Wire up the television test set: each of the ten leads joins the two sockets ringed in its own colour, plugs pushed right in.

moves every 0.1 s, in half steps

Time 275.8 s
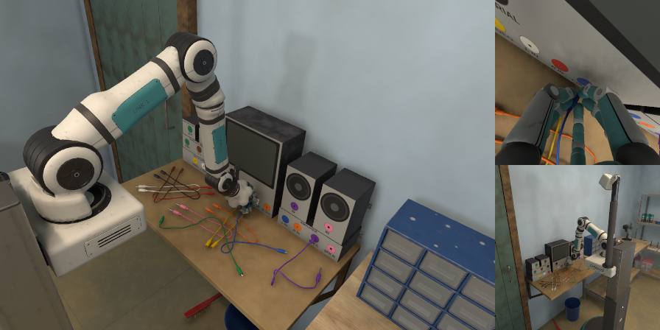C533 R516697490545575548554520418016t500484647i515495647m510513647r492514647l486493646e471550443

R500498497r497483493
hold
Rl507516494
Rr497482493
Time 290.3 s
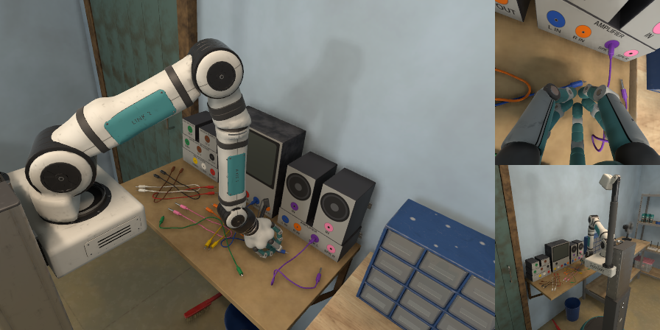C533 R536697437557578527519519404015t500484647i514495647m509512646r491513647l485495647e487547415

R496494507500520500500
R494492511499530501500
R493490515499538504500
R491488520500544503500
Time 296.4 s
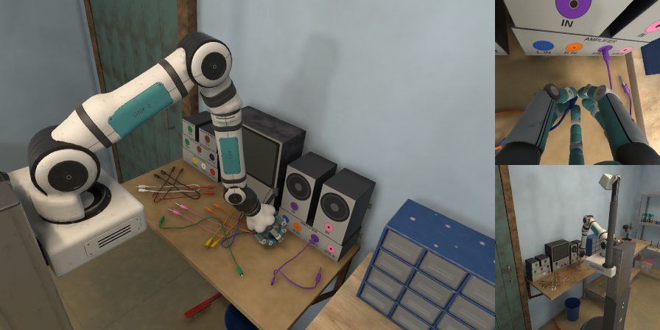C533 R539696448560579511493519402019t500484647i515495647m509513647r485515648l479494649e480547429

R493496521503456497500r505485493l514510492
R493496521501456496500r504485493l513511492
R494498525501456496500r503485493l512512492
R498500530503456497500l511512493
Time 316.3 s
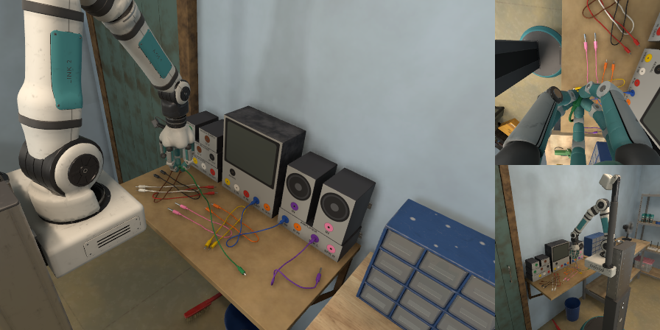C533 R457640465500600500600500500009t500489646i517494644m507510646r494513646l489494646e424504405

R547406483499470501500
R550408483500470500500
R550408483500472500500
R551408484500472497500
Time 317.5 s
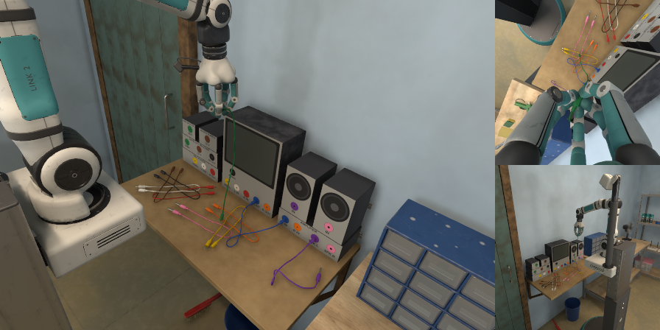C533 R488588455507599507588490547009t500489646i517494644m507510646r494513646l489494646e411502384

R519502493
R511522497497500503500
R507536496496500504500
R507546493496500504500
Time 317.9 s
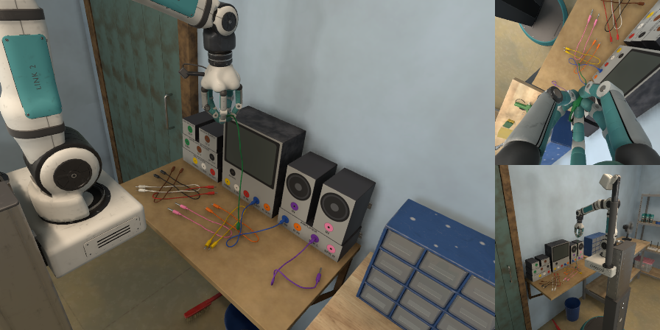C533 R490594455505600505588494548009t500489646i517494644m507510646r494513646l489494646e414502386

R507550490496500504500
R513558485496500504500
R517564478496500504500
R523566469497500503500
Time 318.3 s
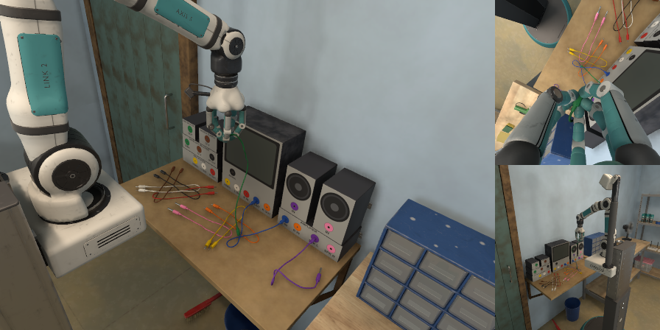C533 R493607451501600501588498548009t500489646i517494644m507510646r494513646l489494646e420502391

R529568461499500501500
R535566455499500501500
R535562453
R536560451
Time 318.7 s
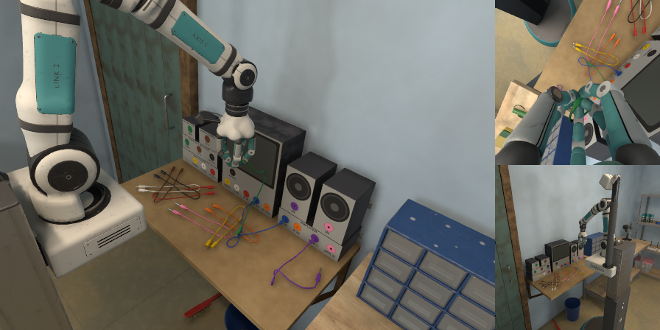C533 R501622442500600500588500548009t500489646i517494644m507510646r494513646l489494646e428503396

R538560450
R539560448
R538560450
R536560451
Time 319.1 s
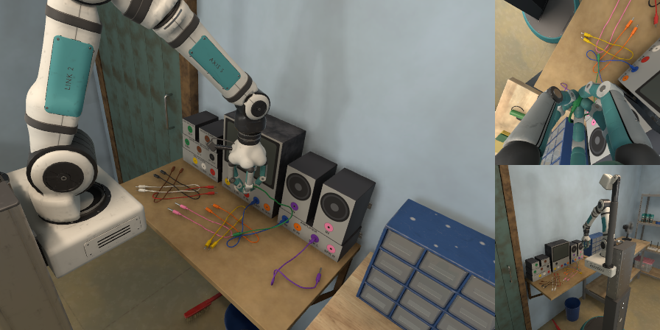C533 R510636431500600500588500548009t500489646i517494644m507510646r494513646l489494646e438506399

R533562451
R529566452
R525568454
R518572458
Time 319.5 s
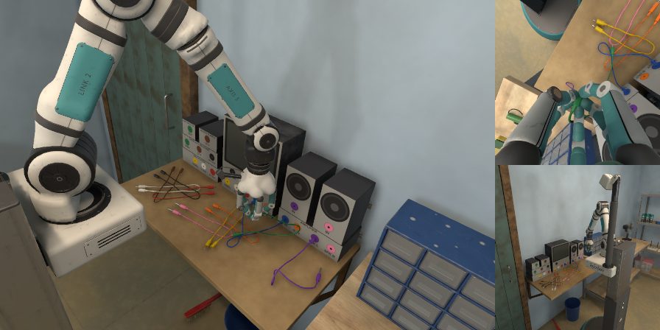C533 R516651421500600500588500548009t500489646i517494644m507510646r494513646l489494646e451511400

R508576462
R496578467
R485578473
R475578483500500500500
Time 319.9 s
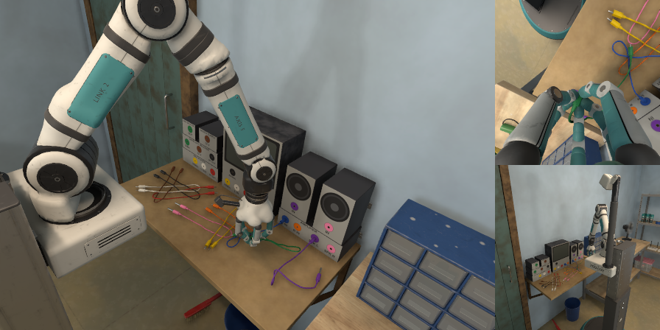C533 R515669415500600500588500548009t500489646i517494644m507510646r494513646l489494646e464518401

R469578491
R466578502
R463576511
R459572520
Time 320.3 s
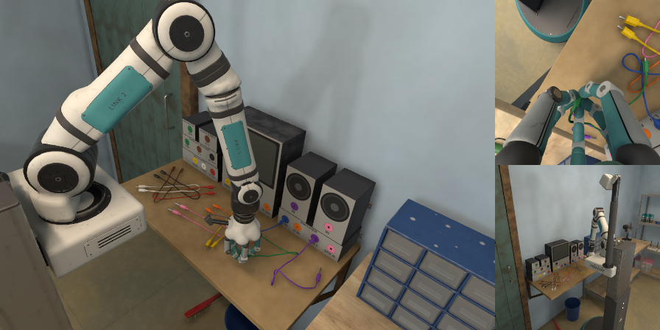C533 R508687416500600500588500548009t500489646i517494644m507510646r494513646l489494646e474527405

R456566529
R454556536
R452546543
R457530542
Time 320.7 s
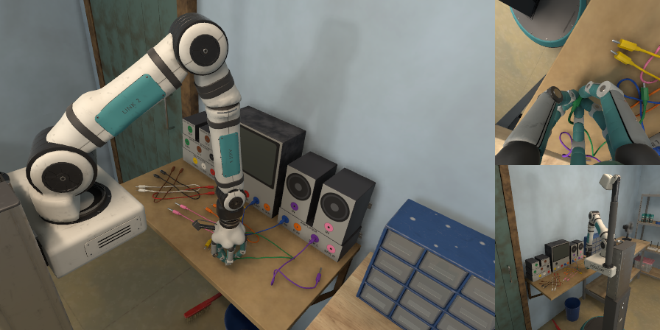C533 R498699425500600500588500548009t500489646i517494644m507510646r494513646l489494646e479536415

R465516533
R477506519
R489502508
R497508503
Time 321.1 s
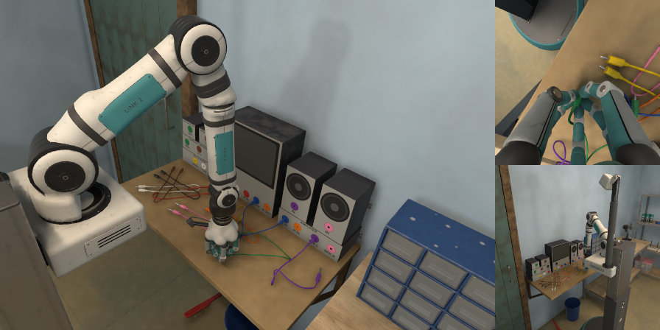C533 R494701429500600500588500548009t500489646i517494644m507510646r494513646l489494646e478538420

R500514500
R499514499
R499512499
R499508499
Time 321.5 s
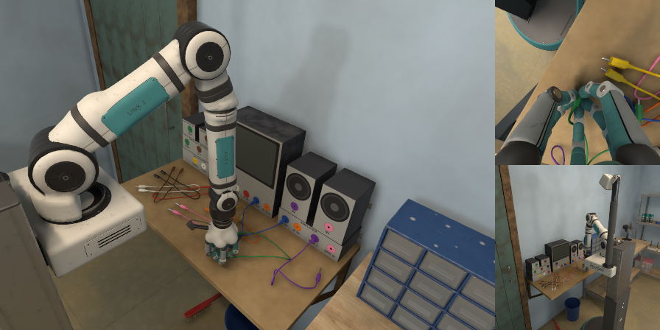C533 R494704429500600500588500548009t500489646i517494644m507510646r494513646l489494646e480541422

R499506499
hold
hold
hold
Rt500517488i478508486m485478481r513477482l523511482
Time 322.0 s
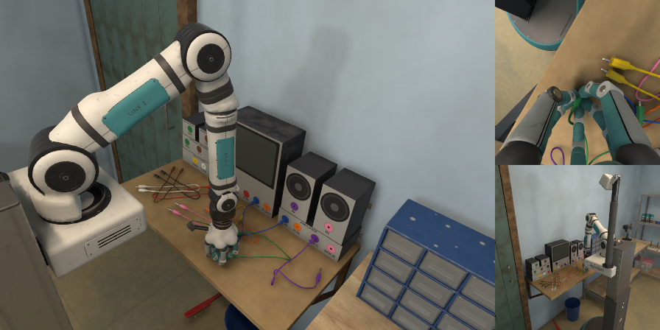C533 R494705429500600500588500548009t500489646i517494644m507510646r494513646l489494646e480542422

Rt500505495i489504494m494490491r505489492l509506492
Rt500490499i502500500m505505498r495503499l493500499
Rt500486501i508498502m508511500r491508501l487498501
Rt500485502i509498503m509512502r490509502l486499502
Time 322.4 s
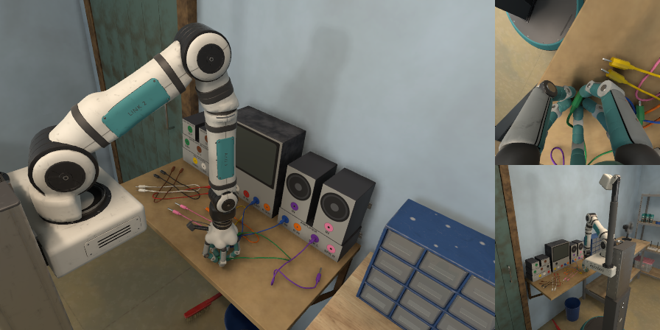C533 R494705429500600500588500548026t500478646i521493645m511516645r488517646l481493645e480542422

Rt500492501m507509502r491508501l489499502
Ri503500501m503503501r497503500l496499501
hold
Rm499499500r502499500l501500500
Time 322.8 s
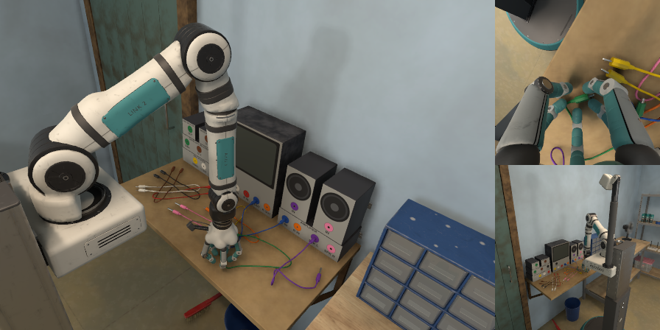C533 R494705429500600500588500548038t500474646i525492647m516522647r483522646l474492647e480542422

R500498497i499500500
R500496497r501499500
R499494499
R499490499
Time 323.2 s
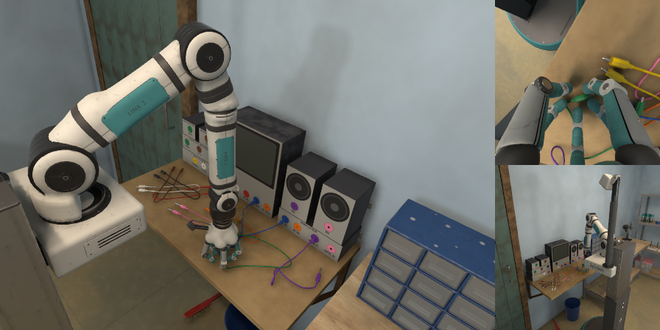C533 R494704429500600500588500548036t500473646i525492647m515521647r485521646l475492647e480541422

R499484499
R499472499
R499458499
R499450499
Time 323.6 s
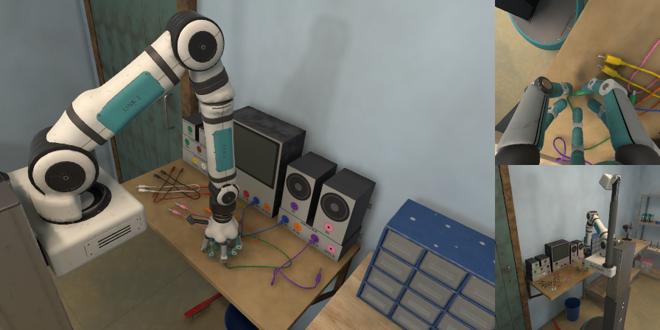C533 R494697429500600500588500548036t500473646i524492647m515521647r485521646l475492647e476536420

R499444499
R499456499
R500480497
hold
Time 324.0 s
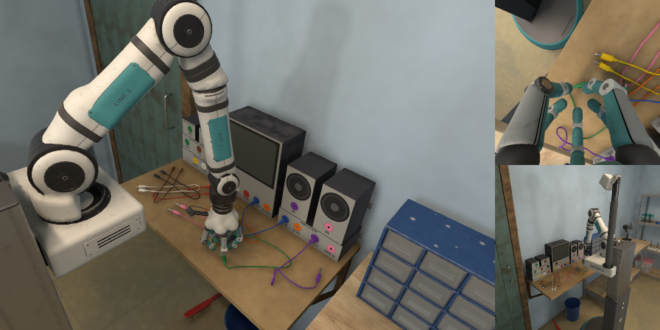C533 R494690429500600500588500548036t500473646i524492647m515521647r485521646l475492647e471529417

hold
R499498499
hold
hold
hold
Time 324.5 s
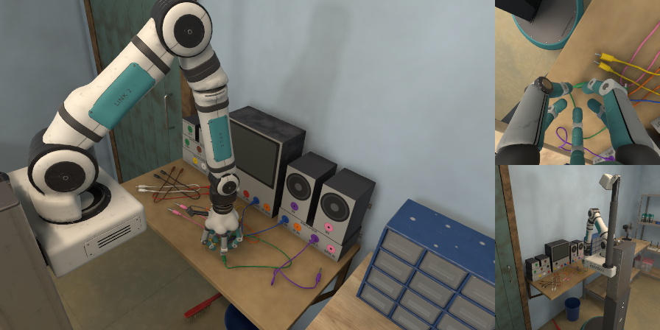C533 R494690429500600500588500548036t500473646i524492647m515521647r485521646l475492647e471529417

R503500506500498497500
R505500517503496494500
R502500542510492485500
R500500564515488478500
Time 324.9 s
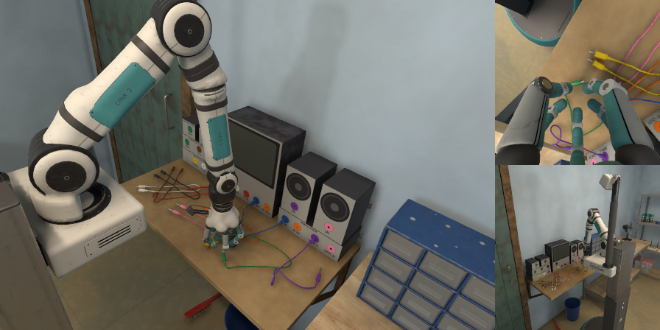C533 R495690434506600504586493551036t500473646i524492647m515521647r485521646l475492647e470529419

R495500558515488480500
R491500545514492486500
R489500538516494490500
R489502538518496496500
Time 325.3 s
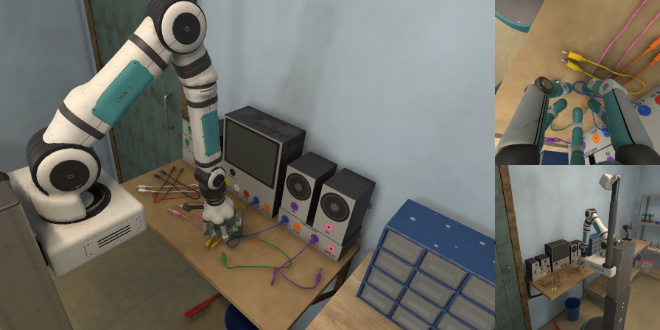C533 R493690446517597515580478555036t500473646i524492647m515521647r485521646l475492647e467529425

R488502542523498500500
R486502544527500505500
R485502545530502510500
R486502546532502516500
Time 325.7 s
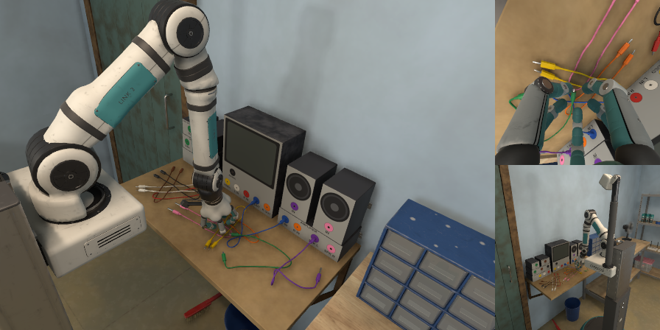C533 R490691457514593533581470550036t500473646i524492647m515521647r485521646l475492647e469532426

R485502548533502523500
R485502551532502530500
R486504552529498536500
R488506554525494540500
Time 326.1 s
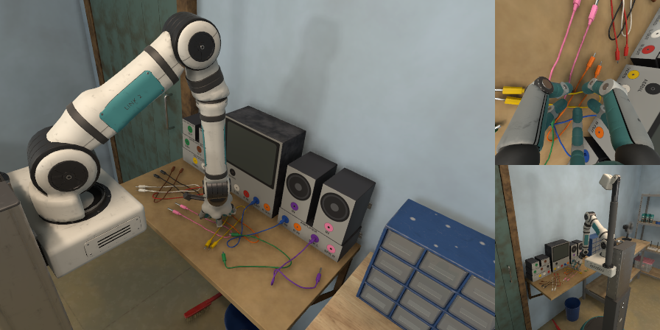C533 R486692469494584554587478544036t500473646i524492647m515521647r485521646l475492647e475539426

R489506555518488541500
R490506556510482543500
R493508556501474541500
R496512557491468534500
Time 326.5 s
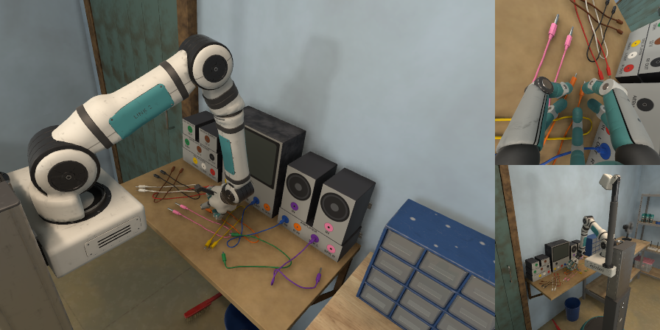C533 R483693482461573556584503554036t500473646i524492647m515521647r485521646l475492647e481550430

R500514552484468524500
R505514543483472514500
R507512527486480505500
R507508513491490503500
